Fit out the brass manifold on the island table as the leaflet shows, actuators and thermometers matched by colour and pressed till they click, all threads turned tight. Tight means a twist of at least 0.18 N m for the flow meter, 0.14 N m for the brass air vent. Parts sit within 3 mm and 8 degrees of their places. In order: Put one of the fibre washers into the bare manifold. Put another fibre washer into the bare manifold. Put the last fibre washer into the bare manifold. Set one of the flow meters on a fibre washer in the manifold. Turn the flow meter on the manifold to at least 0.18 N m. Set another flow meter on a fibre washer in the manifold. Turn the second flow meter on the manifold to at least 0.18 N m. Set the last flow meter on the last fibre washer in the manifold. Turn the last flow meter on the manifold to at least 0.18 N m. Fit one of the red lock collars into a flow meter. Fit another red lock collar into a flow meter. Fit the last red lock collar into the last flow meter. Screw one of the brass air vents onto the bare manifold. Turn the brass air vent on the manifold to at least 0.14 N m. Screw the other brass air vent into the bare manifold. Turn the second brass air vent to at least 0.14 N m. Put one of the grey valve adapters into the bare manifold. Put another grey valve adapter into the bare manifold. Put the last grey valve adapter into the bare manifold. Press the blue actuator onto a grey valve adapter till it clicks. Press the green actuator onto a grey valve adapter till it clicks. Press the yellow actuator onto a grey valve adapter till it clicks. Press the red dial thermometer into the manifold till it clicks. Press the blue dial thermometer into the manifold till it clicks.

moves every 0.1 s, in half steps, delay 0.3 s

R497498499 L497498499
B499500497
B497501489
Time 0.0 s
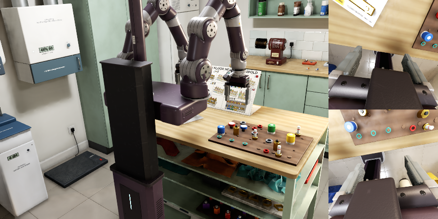C521 R580621578499600500578500437094e557501559 L522621647499600499578500437094e491506623

B493503478
B490504467
B487505457
B484506448
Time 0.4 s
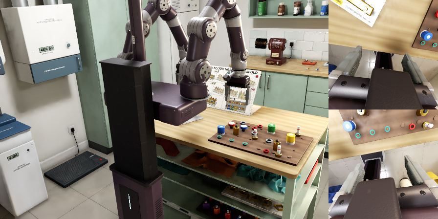C521 R580622574499600499576500435094e556501556 L524621645499600499576500435094e492506622

B481507440
B480508433
B478509428
B477509424
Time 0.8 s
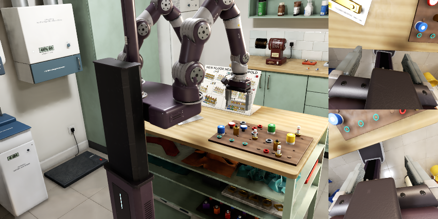C521 R575621555499600500565500424094e549501541 L531621633499600499565500424094e496506616

B477510421
R497498499 B476510420
B476510422
B477509425
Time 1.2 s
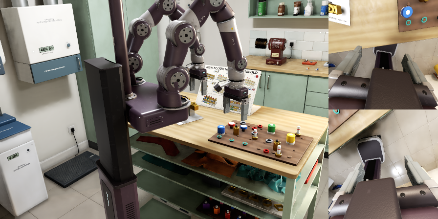C521 R562621525499600500543500410094e535501521 L539621612499600500544500410094e500506606

B479509428
L498500501 B480508433
B482507441
B485506450
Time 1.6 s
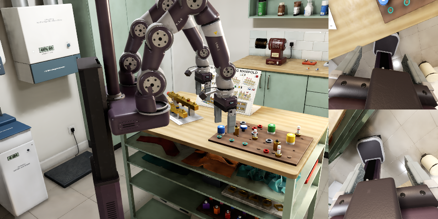C521 R546621505499600500525500403094e517501505 L541621595499600500525500403094e502506595

B488505459
B490503468
B493502479
B497501490
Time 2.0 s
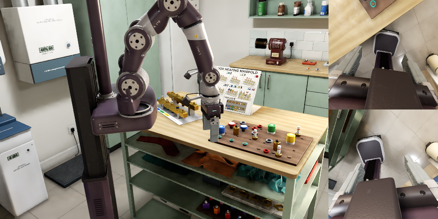C521 R532621492499600500509500400094e503501496 L541621582499600500509500400094e502506588

B499502493
B499506484
B498512470
B497517457
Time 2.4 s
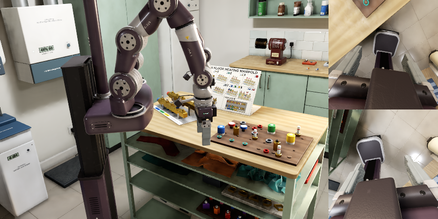C521 R527621489499600500504500400094e499501494 L541621578499600500504500400094e502506586

B496521446
B495524437
B495526430
B495527426
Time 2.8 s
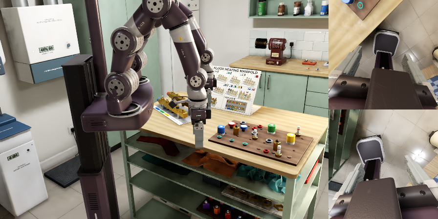C521 R518621486499600500492500400094e490501495 L542621573499600500493500400094e505506585

B495528425
B496528428
B496526433
B496522440
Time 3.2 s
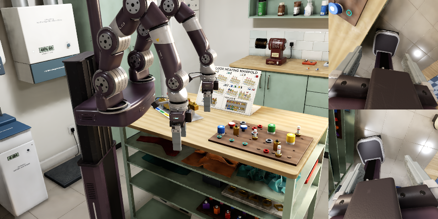C521 R499621482499600501468500405094e475501497 L543621561499600501469500405094e509506582

B496518450
B497514462
B498510475
B499504489
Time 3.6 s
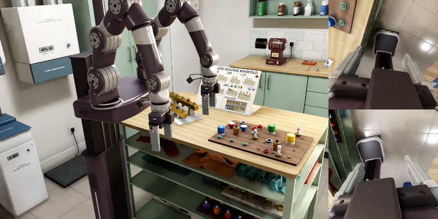C521 R487621484499600500454500411094e464501502 L542621554499600501455500411094e513506580

hold
hold
hold
hold
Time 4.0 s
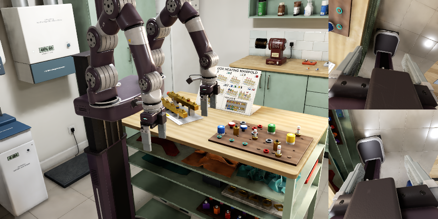C521 R483621484499600500450500413094e461501503 L542621552499600501450500413094e513506579

hold
hold
hold
hold
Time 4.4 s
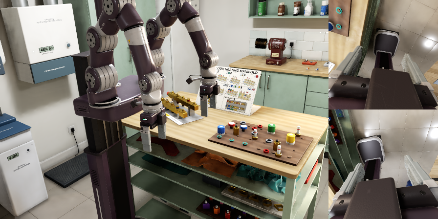C521 R483621483499600501450500413094e461501503 L542621552499600501450500413094e513506579

L514510510
L532522520500498500460
L552534531500494500460
L569544539499492498462
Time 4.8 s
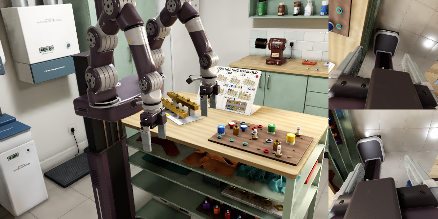C521 R483621483500600501450500413094e461501503 L543622552499600501451500413094e514507579

L577552544499492498500
L578552546499490498500
L578552546501490497500
L576552547501490497500
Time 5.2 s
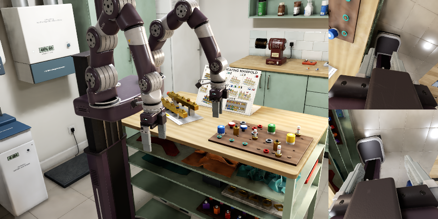C521 R483621484500600501450500413094e461501503 L559633561498600500456499410039e526515580

L577552544501490497500
L577552544501488497500
L574558543501488497500
L570564541500490496500
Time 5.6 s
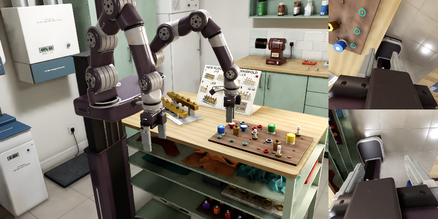C521 R483621484500600501450500413094e461501503 L575644570498600500463499407039e539527585

L560572536500492496500
L548576529501492497500
L530566519501494497500
L512550509
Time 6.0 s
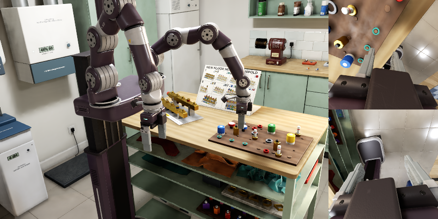C521 R483621484500600501450500413094e461501504 L588657577499600500469499405039e550543590

L504526502
hold
hold
hold
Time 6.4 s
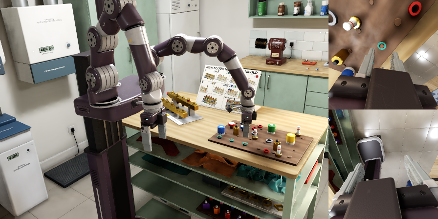C521 R483621484499600500450500413094e461501504 L593669580499600500472500404039e553555591

hold
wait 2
L496496500
hold
hold
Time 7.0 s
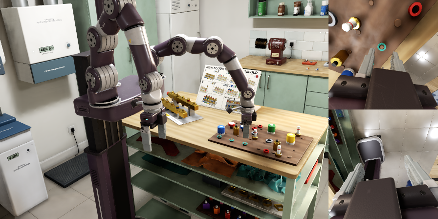C521 R483621484499600501450500413094e461501504 L593669579500600500472500404039e553555591

L498498501
hold
L499504503
L497518507500498500500
L497530507
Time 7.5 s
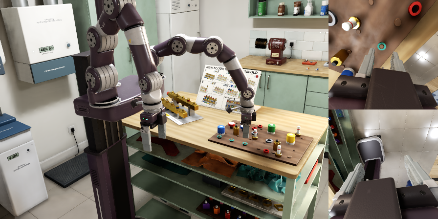C521 R483621484499600501450500413094e461501504 L593669579500600500472500404039e553554591

L496538505
L497538502
L498534501
L498526501
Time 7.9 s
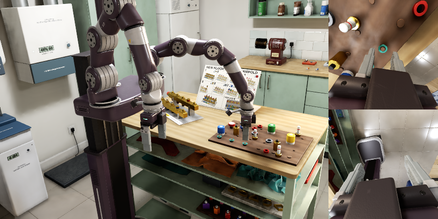C521 R483621484499600501450500413094e461501503 L592676580500600500472500404039e554560591

L498516501
L498508501
hold
hold
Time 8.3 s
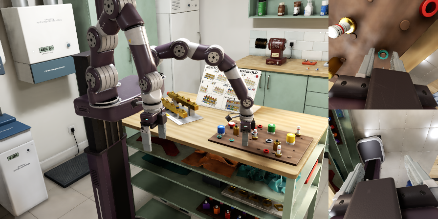C521 R483621484499600501450500413094e461501504 L592681581500600500472500404039e554566591

L497498499500500500461
hold
hold
hold
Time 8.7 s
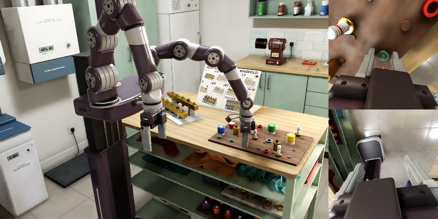C521 R483621484499600501450500413094e461501503 L592681581500600500472500404031e554566591

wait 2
L498476504
L495452508499496498500
L483434529500490500500
L468428555501484502500
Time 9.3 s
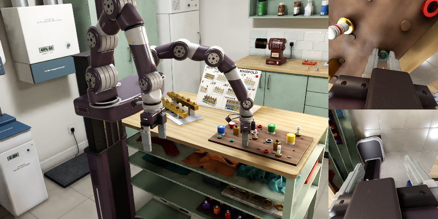C521 R483621484499600501450500413094e461501504 L592680581500600500472500404024e554564591

L459438575501480502500
L453454588499478503500
L449468595499478503500
L447476597501476502500
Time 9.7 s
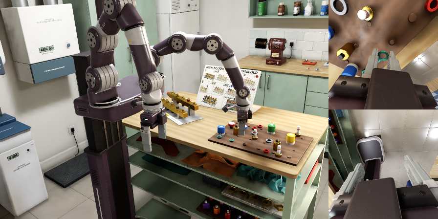C521 R483621484499600501450500413094e461501503 L586665593501600500485500401024e552548598

L447478597503474501500
L447478597501472502500
L446478599501472502500
L446480599501472502500
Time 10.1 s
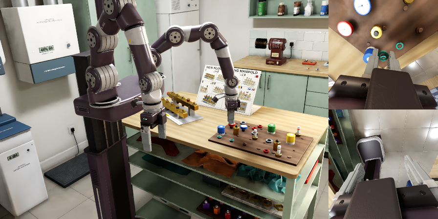C521 R483621484499600501450500413094e461501503 L575659614501600499503499400024e549538612

L446480599501470502500
L445480598501468502500
L445480598503468501500
L445482598503468501500
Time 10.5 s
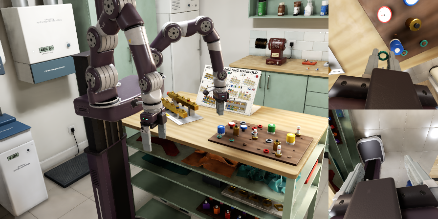C521 R483621484499600501450500413094e461501503 L565656632501600499522499402024e544532627

L444484599501468502500
L444486599501468502500
L445488600501468502500
L445490600501468502500
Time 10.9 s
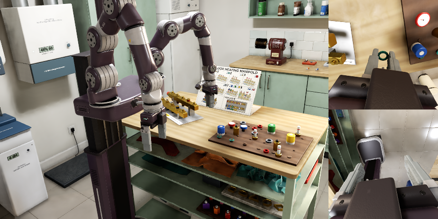C521 R483621484499600501450500413094e461501503 L554652652501600499545499410024e535528643

L445492600501468502500
L444492599503468501500
L444494599503468501500
L444496599501468502500
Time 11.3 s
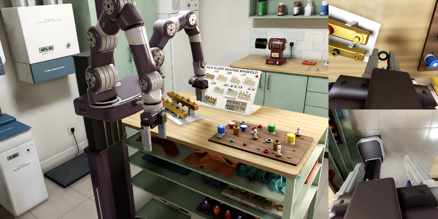C521 R483621484499600501450500413094e461501503 L543650674501600499564498424024e525528657

L445500598501468502500
L445500598503470501500
L445500598503472501500
L445500598501472502500
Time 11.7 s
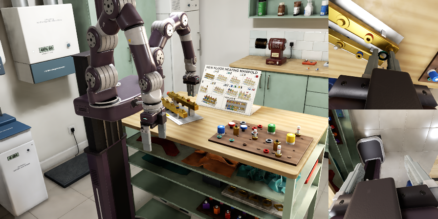C521 R483621484499600501450500413094e461501503 L532650694501600499581499441024e515530668

L445500598501472502500
L444500599503474501500
L445502598503476501500
L445502598503478501500
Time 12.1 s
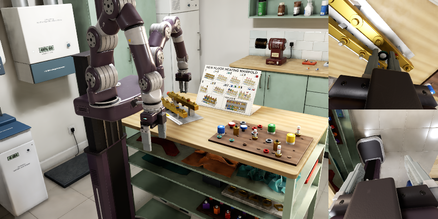C521 R483621484499600501450500413094e461501503 L520650718501600499592499461024e505537678

L447506597501480502500
L450512590501482502500
L461522566503486501500
L475526539503492501500
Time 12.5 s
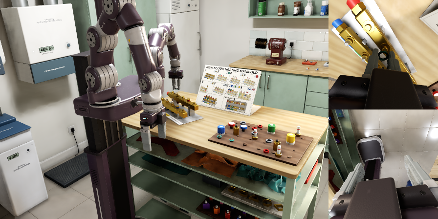C521 R483621484500600501450500413094e461501503 L510651737501600499597499475024e497548686

L489516516503496501500
L496504505
hold
hold
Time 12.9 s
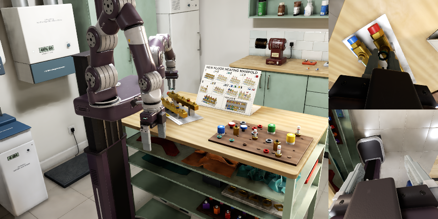C521 R483621484500600500450500413094e461501503 L504656747500600499598500481024e494561690

hold
hold
L502500496
L505502492
L506502491
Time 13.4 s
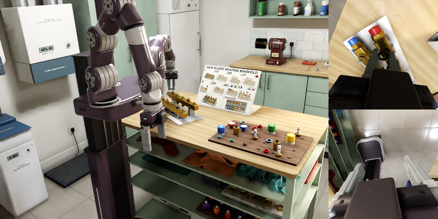C521 R483621484499600500450500413094e461501503 L504656747500600500598500482024e493561690

L506502491
L503506493
L501508497
L501508497
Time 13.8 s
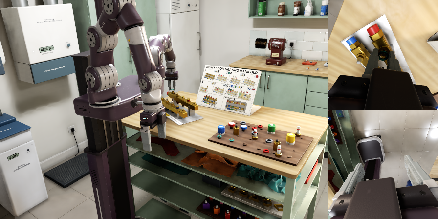C521 R483621484499600500450500413094e461501503 L505657746500600500598500482024e494561689

L501506497
L499506498
L499504498
L499502498
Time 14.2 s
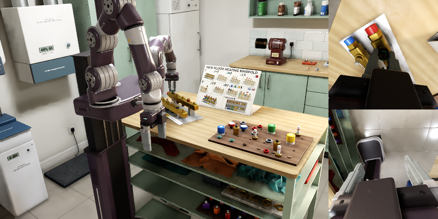C521 R483621484500600500450500413094e461501503 L506659746500600499598500482024e494562690

L499504498
L499504498
L499506498
hold
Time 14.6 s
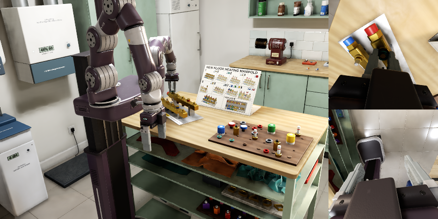C521 R483621484499600500450500413094e461501503 L506659746500600500598500482024e494563690

L500504500
L500500500
L500502500
L500506500
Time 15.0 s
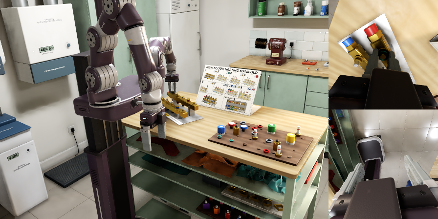C521 R483621484499600500450500413094e461501503 L506661746500600499598500482024e494564690

hold
hold
L500500500502500499513
L500498500
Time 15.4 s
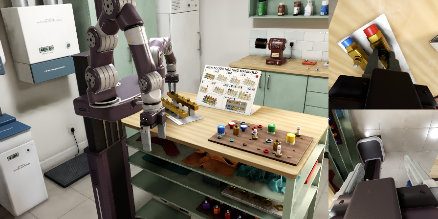C521 R483621484500600500450500413094e461501503 L506661746500600499598500482024e494565690

hold
hold
hold
hold
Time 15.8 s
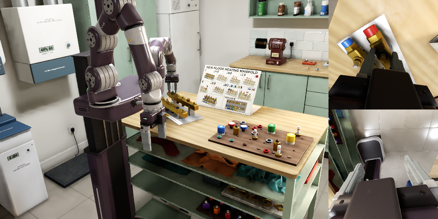C521 R483621484499600500450500413094e461501503 L506662746500600500598500482037e494565690

hold
L501496497
L500496496
L500496496
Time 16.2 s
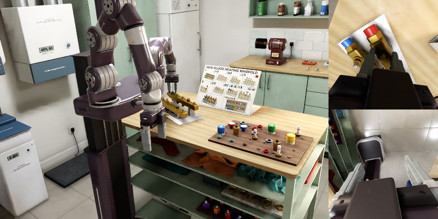C521 R483621484500600500450500413094e461501503 L506661746500600500598500482037e494565690

hold
hold
L504480491
L508464479500502500500
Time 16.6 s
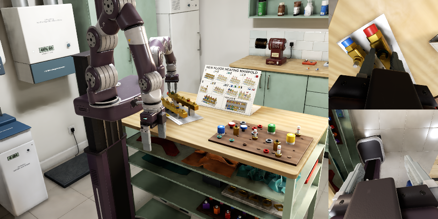C521 R483621484499600500450500413094e461501503 L506661746500600500598500482037e494564690

L521462450500504500500
L530466420498508501503
L537472404498510501500
L539478400498510501500
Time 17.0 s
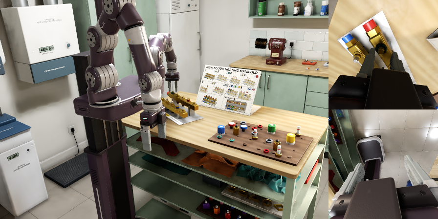C521 R483621484500600500450500413094e461501503 L508656740501600500598500480037e496554688

L541484399498510501500
L541490399497512499500
L539494400499514498500
Re498500501 L538498399499514498500e538464467
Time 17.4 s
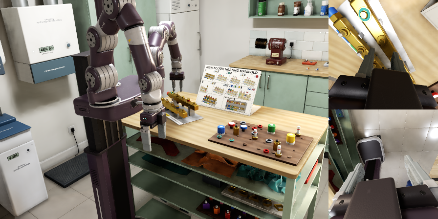C521 R483621484499600500450500413094e461501503 L516651720500600501596501473040e503538679

L540502398497512499500
L541504399498514501500
L539508400498514501500
L539510400499514498500
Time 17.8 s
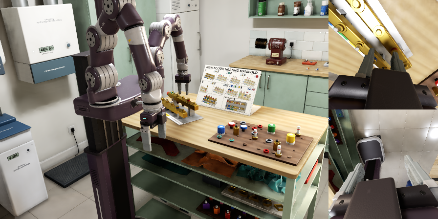C521 R483621484499600500450500413094e461501504 L525651699500600501593500464040e511530671

L541512399499516498500
L540514398497516499500
L538514399497514499500
L539516400499514498500
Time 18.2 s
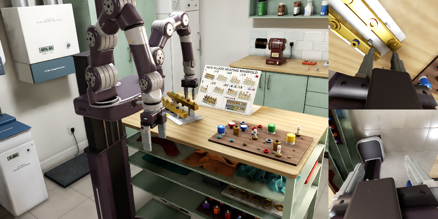C521 R483621484499600500450500413094e461501504 L534653677500600501589501454040e521529662

L539516400499514498500
L541516399499514498500
L538516399498514501500
L539516400498514501500
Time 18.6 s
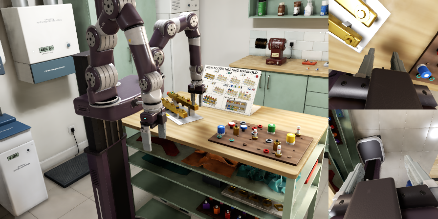C521 R483621484499600500450500413094e461501504 L542656656500600500583500445040e532530649

L542514401500514500500
L542514401499514498500
L542514401499512498500
L545514402499510498500
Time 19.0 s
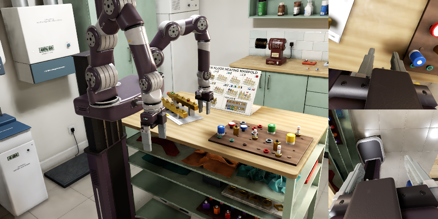C521 R483621484499600500450500413094e461501504 L550660635499600500577500436040e543534633

L545516402499510498500
L542520408500510500500
L534524430500506500500
Re500498500 L524524455500504500500e502530461
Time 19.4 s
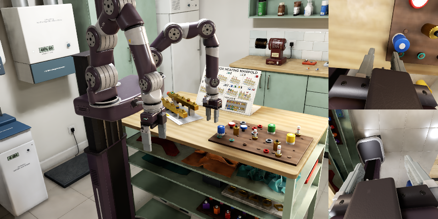C521 R483621484499600500450500413094e461501504 L558665614500600500572500430040e549538614

L512514478
hold
hold
hold
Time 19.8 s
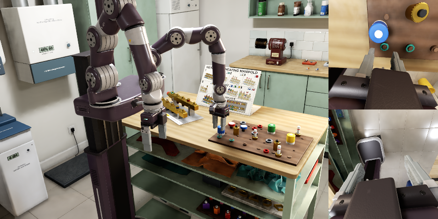C521 R483621484499600500450500413094e461501504 L563669604499600500569501428040e551543605

hold
hold
hold
L497500502
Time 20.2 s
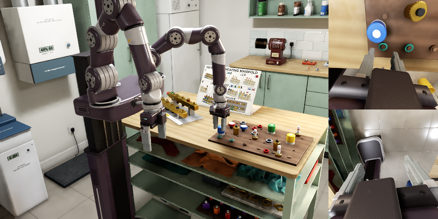C521 R483621484499600500450500413094e461501504 L563669604500600500569500428040e551543605

hold
hold
hold
L499510498
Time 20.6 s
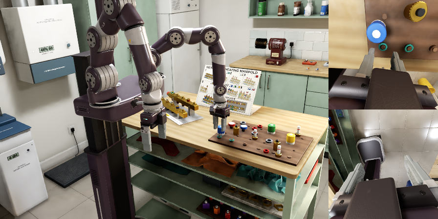C521 R483621484499600501450500413094e461501504 L563670604500600500569500428040e551543605

L499522498
L497532499
L497534499
L500532500
L498526501
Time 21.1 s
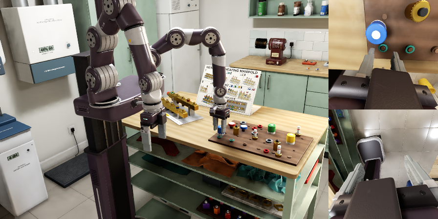C521 R483621484499600501450500413094e461501504 L563674603499600500569501428040e552548605

L497518502
L498510501
L497504499
hold
